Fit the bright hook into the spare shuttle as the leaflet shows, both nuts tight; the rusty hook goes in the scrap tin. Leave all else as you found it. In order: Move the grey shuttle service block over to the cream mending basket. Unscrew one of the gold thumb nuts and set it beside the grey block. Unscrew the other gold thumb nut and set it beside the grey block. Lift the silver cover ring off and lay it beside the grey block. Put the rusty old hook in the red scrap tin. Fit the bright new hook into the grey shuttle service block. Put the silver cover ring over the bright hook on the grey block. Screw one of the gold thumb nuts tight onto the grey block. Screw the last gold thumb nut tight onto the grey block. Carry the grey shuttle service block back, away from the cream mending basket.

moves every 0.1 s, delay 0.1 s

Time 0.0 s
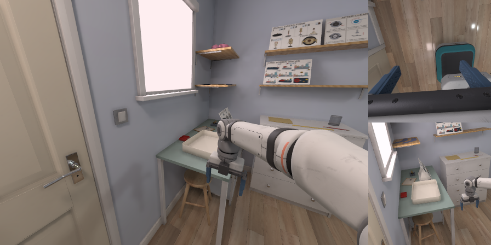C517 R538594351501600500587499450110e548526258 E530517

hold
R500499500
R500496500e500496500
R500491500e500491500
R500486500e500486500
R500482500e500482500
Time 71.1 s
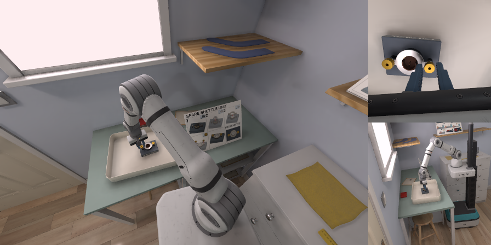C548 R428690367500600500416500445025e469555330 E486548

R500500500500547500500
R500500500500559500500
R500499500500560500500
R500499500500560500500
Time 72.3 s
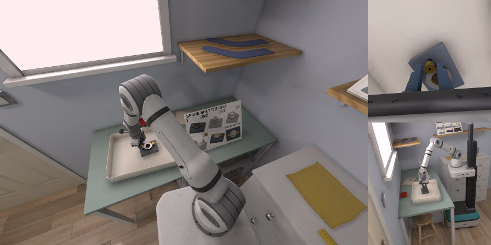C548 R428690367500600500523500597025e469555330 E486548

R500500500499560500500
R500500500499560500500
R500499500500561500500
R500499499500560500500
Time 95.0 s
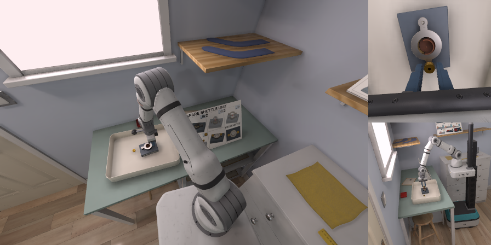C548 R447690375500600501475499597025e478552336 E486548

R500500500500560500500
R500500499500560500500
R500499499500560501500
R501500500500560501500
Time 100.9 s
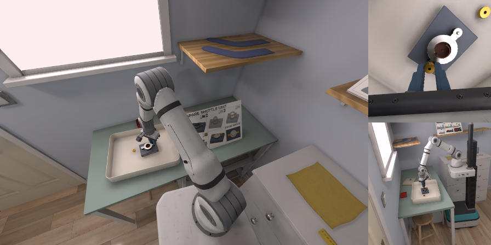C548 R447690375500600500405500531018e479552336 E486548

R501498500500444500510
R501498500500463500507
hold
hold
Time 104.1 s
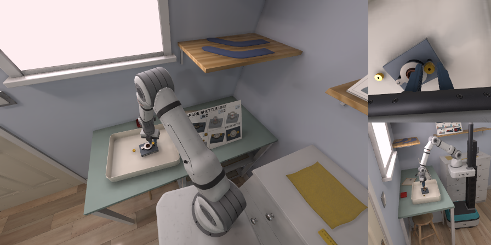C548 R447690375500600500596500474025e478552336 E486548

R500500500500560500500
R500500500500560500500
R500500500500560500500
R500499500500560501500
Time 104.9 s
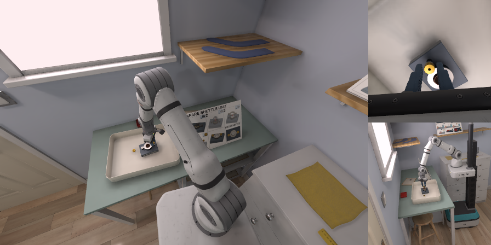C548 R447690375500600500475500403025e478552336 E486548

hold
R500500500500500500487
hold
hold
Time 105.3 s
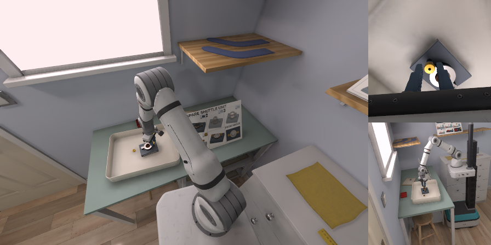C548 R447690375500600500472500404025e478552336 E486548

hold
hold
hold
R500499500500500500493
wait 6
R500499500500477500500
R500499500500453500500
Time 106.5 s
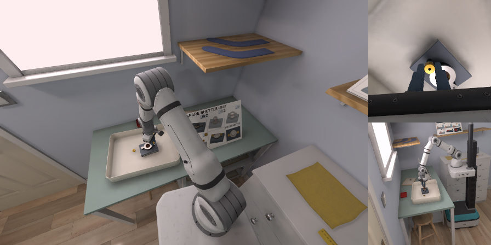C548 R447690375500600500472500404019e478552336 E486548

R500499500500441500500
R500499500500440500500
R500499500500440500500
R500499500500440500500
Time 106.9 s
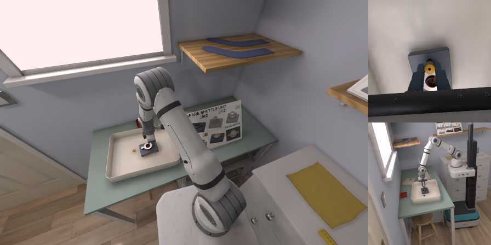C548 R447690375500600500542500409019e478552336 E486548

R500498500500440500500
R500498500501439500500
R500498500501439500500
R500499500500440500500
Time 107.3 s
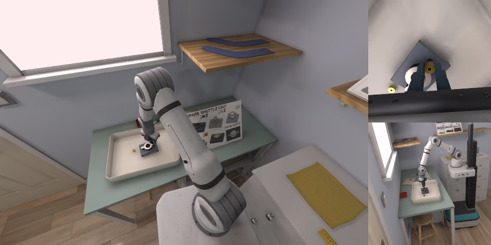C548 R447690374500600500596500470019e478552336 E486548

R500499500500440500500
R500498500500440500500
R500498500500440500500
R501498500500440500500
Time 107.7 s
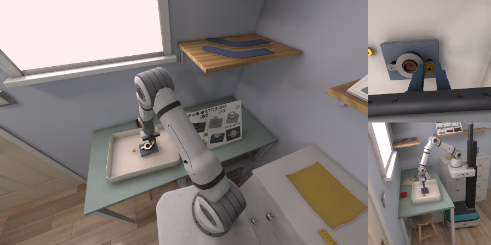C548 R447690375500600500580500560019e479552336 E486548

R501498500501440500500
R501498500501440500500
R501498500501439500500
R501498500500439500500
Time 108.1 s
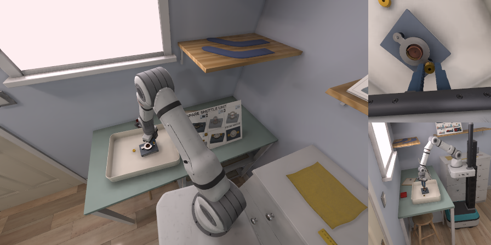C548 R447690375500600500520500598019e479552336 E486548

R501498500501440500500
R501498500501440500500
R501498500501440500500
R501498500501440500500
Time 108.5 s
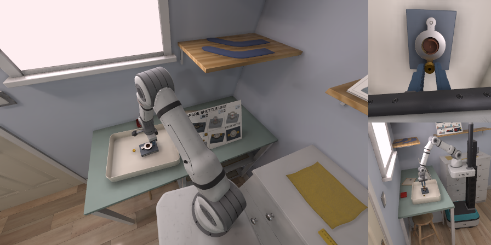C548 R447690374500600500441500580019e479552336 E486548

R501498500501440500500
R501498500501439500500
R500498500501439500500
R500498500501444500510
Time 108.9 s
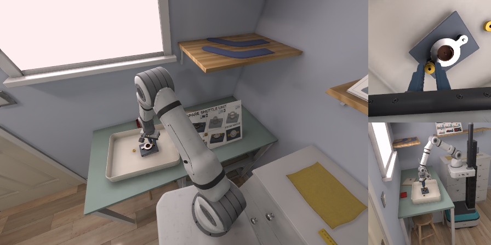C548 R447690374500600500400500510019e479552336 E486548

R500498500500463500506
hold
R500499500500497500500
R501500500
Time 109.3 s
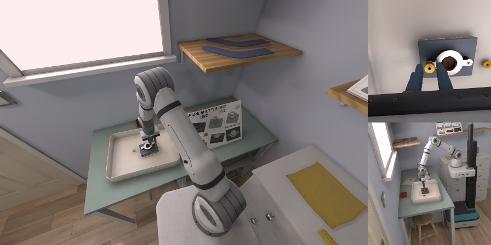C548 R446690375500600500410500457025e479552336 E486548

hold
hold
R500500499500524500500
R500500499500547500500
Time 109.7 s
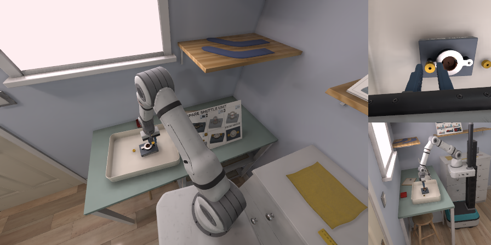C548 R447690375500600500409500459025e479552336 E486548

R500500500500559500500
R500500500500560500500
R500500500500560500500
R500500500500560500500
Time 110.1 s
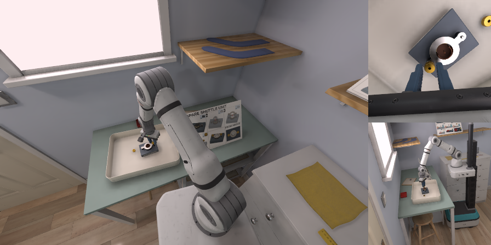C548 R447690375500600500407500537025e479552336 E486548

R500500500500560500500
R500500500500560500500
R500500500499560500500
R500499500499560500500
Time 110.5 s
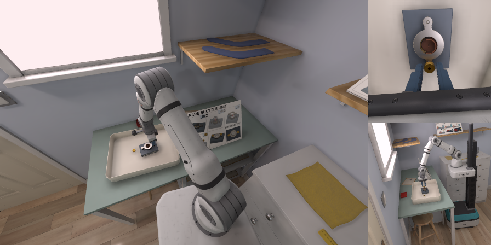C548 R447690375500600501465500594025e478552336 E486548

R500499500500561500500
R500500499500560500500
R500500499500560500500
R501500500500560500500
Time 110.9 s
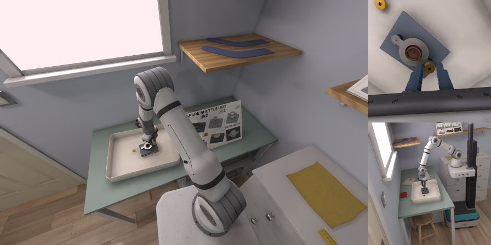C548 R446690375500600500546500589025e478552336 E486548

R500500500500560500500
R500500500500560501500
R500500500500560501500
R500499500500561500500
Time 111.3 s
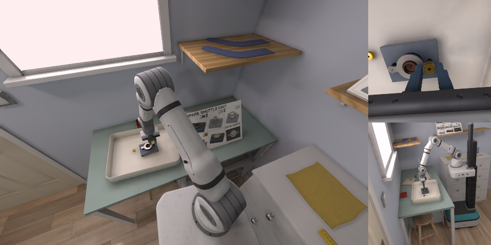C548 R447690375500600500597500526025e478552336 E486548

R500499500499561500500
R500500499500560500500
R501500500500560500500
R500500500500560500500
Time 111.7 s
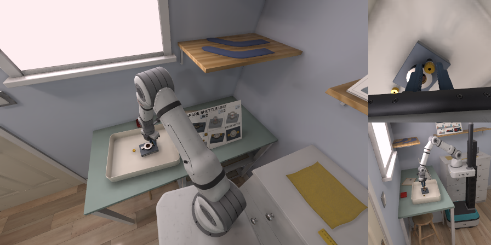C548 R447690374500600500584500445025e478552336 E486548

R500500500500560501500
R500500499500560501500
R500499499500560500500
R500499500500556500500
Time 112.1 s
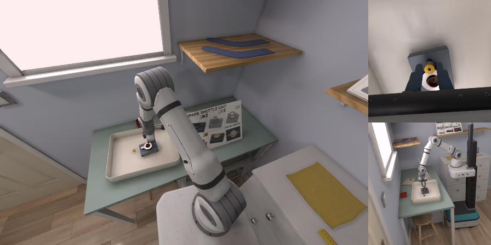C548 R447690374500600500515500401025e479552336 E486548

R500500500500537500500
R500500500500516500500
R500500500
R500500500500500500488
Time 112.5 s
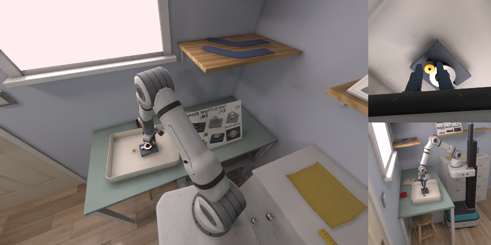C548 R447690375500600500472500404025e478552336 E486548

hold
hold
hold
hold
R500500500500500500493
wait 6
R500501500500476500500
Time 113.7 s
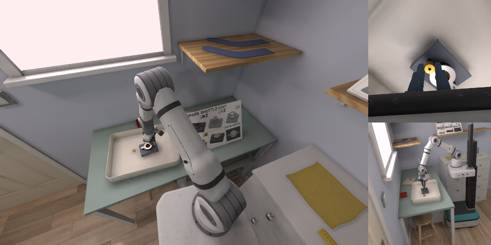C548 R447690375500600500472500404019e478552336 E486548

R500500500500453500500
R500500500500441500500
R500500500500440500500
R500500500500440500500
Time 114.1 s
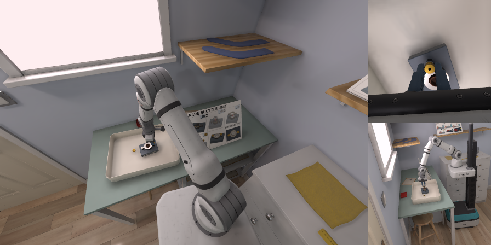C548 R447690375500600500522500403019e478552336 E486548

R500500500500440500500
R500500500500440500500
R500500500501440500500
R500500499501440500500
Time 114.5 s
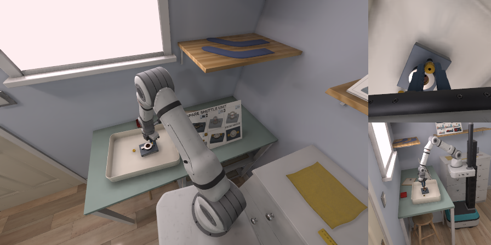C548 R447690375500600500587500451019e478552336 E486548

R500500499500439500500
R500500499500439500500
R501500499500440500500
R501500499500440500500
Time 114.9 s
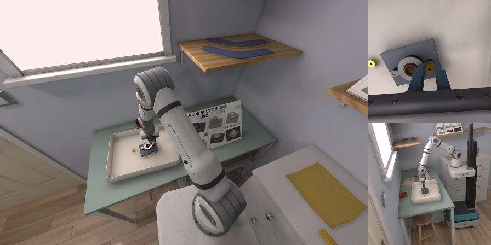C548 R446690375500600500595500532019e478552336 E486548

R501500499500440500500
R501500500500440499500
R501500500500440499500
R501500500501439500500
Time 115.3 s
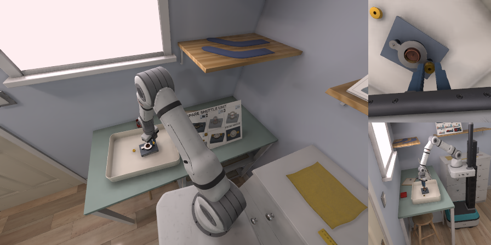C548 R446690375500600500540500592019e479552336 E486548

R501500500501439500500
R501500500501440500500
R501500500501440499500
R501500500501440500500
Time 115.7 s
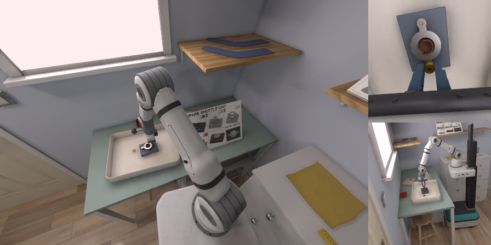C548 R446690375500600500458500591019e479552336 E486548

R501500500501440500500
R501500500500440500500
R501500500501440500500
R501500500501440500500
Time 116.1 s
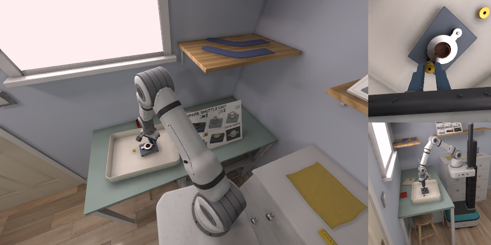C548 R447690374500600500405500530019e479552336 E486548

R500500500501443500500
R500498500500463499500
R500497500500484500500
R500497500
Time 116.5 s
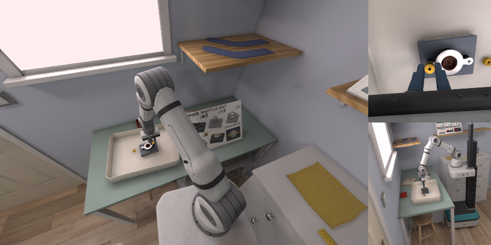C548 R447690374500600500409500460019e479551336 E486548

R500498500500500500500
hold
hold
R500500500
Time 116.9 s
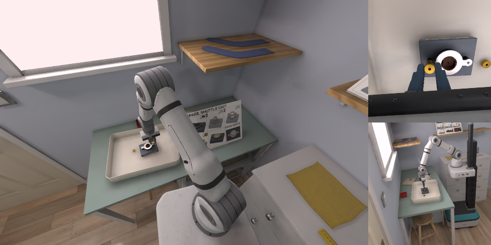C548 R447689375500600500410500457019e479551335 E486548

R500498500
R500496500
R501493500500505500500
R503491501500514500500
R508491503500526500500
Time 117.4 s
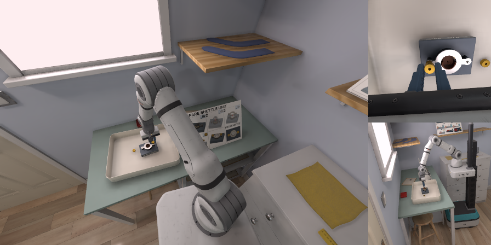C548 R447688375500600500409500459019e479550335 E486548

R515495506500538500500
R521498509500546500500
R524500510500549500500
R523502510500549500500
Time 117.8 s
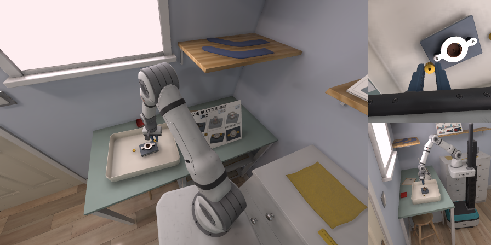C548 R452685377500600500400500506019e483548336 E486548

R520506508500549500500
R514512506500549500500
R508518503500549500500
R504522502500549500500
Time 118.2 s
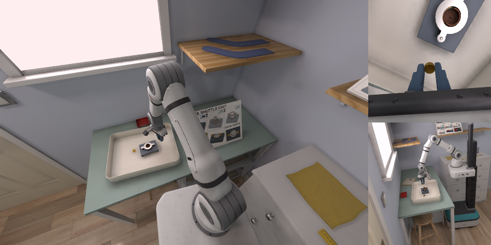C548 R460688380500600500426500568019e487549339 E486548

R501523501499548500500
R500520500500542500500
R499514500500534500500
R500510499500523500500
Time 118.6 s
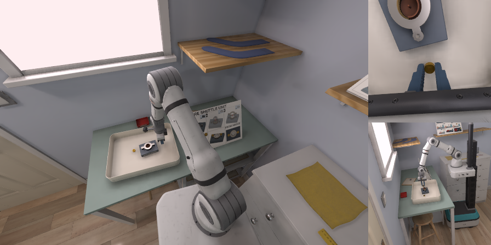C548 R461696381500600500482500598019e485555343 E486548

R500508500500512500500
R500509500
R500508500
R500506500500500500511
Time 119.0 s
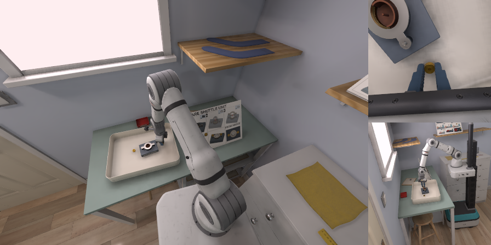C548 R460700381500600500504500600019e484558345 E486548

R500503500
hold
hold
hold
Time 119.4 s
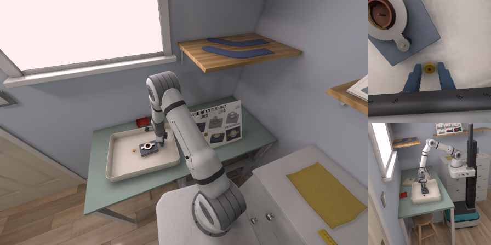C548 R460702381500600500504500600030e483559346 E486548

hold
R501495500
R501489499500500500538
R500482499500497501500
R498476499500493500500
R492470496500487500500
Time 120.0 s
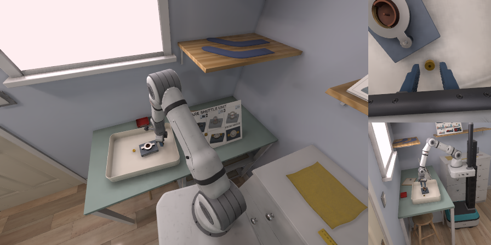C548 R461698381500600500503500600041e484556344 E486548

R482466492500483500500
R469475486500481500500
R460489483500481500500
R459499483500484500500
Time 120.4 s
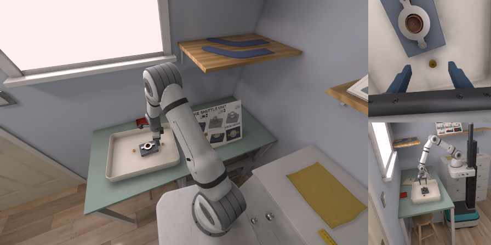C548 R454687378500600500482500598068e483549337 E486548

R464500485500487500500
R475499489500491500500
R484500492500494500500
R492500497500497501500
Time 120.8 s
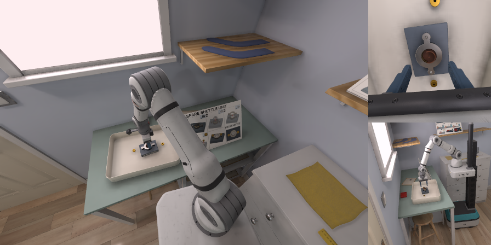C548 R440686372500600500463500593068e476550332 E486548

hold
hold
hold
hold
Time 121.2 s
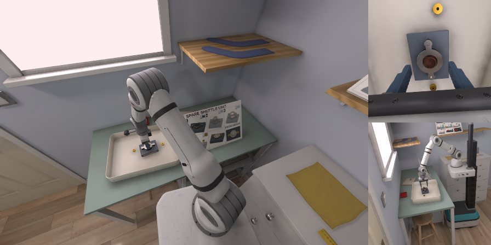C548 R438686371499600500460500592068e475551332 E486548

R499506500500500500497
R499511500
R499514500
R500512500
R500510500
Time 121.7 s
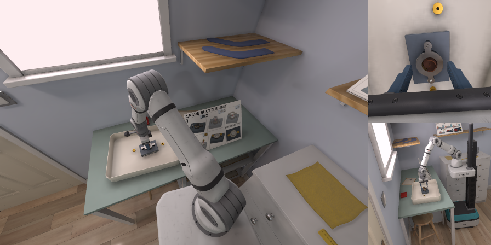C548 R437690371500600500460500592065e474553333 E486548

R500508500
R500505500
hold
hold
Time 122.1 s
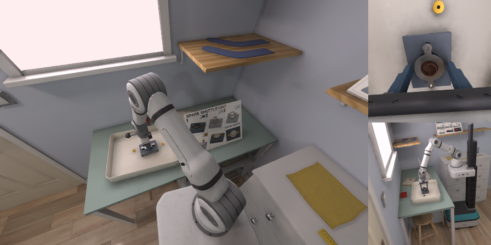C548 R437693371500600500460500592065e472555334 E486548

R500500500500500499484
hold
hold
hold
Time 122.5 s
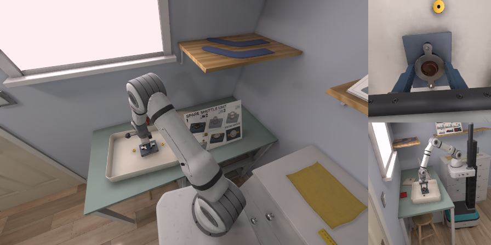C548 R437693371500600500460500592055e472556334 E486548

hold
R500500500500500500493
R500500500500500500504
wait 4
R500492500
R500484498
R496480493
R491484484
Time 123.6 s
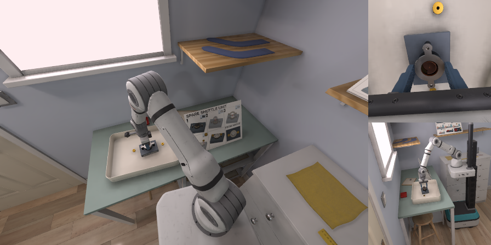C548 R437689370500600500460500592055e473554333 E486548

R481490472
R475497462499500500500
R471503457
R473510459
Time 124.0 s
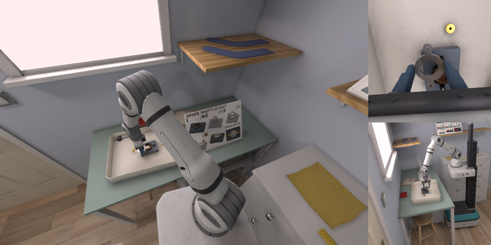C548 R428687357500600500461500592055e468550324 E486548

R481522471
R489531484
R496531495
R499523499
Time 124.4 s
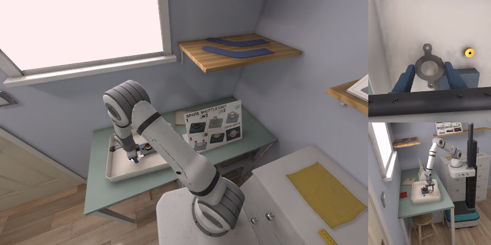C548 R423696348501600500460501592055e462555321 E486548

R501515500
R500510500
R500508500
R500507500500500501511
